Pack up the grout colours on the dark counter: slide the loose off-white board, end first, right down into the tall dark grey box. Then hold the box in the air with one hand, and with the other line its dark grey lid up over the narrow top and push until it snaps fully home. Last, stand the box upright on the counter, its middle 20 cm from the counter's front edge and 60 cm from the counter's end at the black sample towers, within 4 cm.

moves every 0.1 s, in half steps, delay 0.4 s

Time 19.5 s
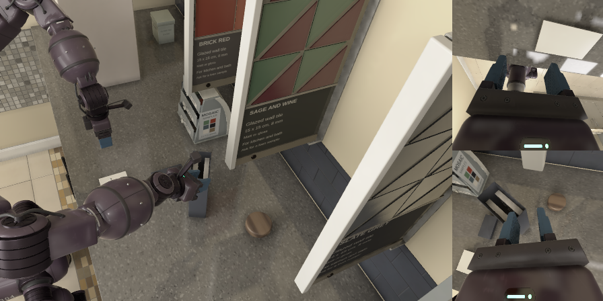C549 R502727414560553560574492433034e422664328 L417748467500600500543500410070e369653521

R494574513538464495540
R493578517542464495500
R493582520542464495500
R495578518542464495500
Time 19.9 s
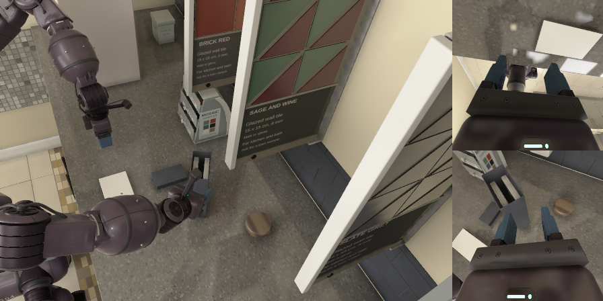C549 R501732407542545579590495456054e423663329 L417748467500600500543500410070e369653521

R494566513537470496500
R493550510528478495500
R495526507517488497500
R498510503
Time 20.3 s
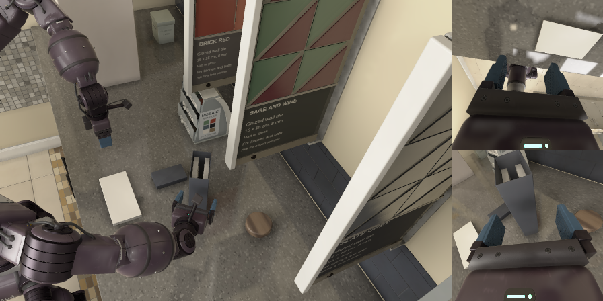C549 R500747410521520596598500479094e432683332 L417747466500600500543500410070e369653521

hold
hold
R500500510
R499500522
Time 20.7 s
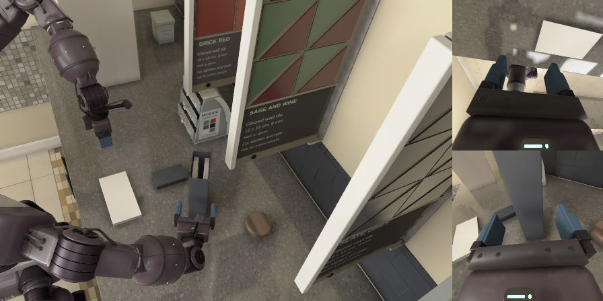C549 R499758412505500600600500495094e438700340 L417747466500600500543500410070e369653521

R501500537
R502500543
R503500548500498500500
R502500553
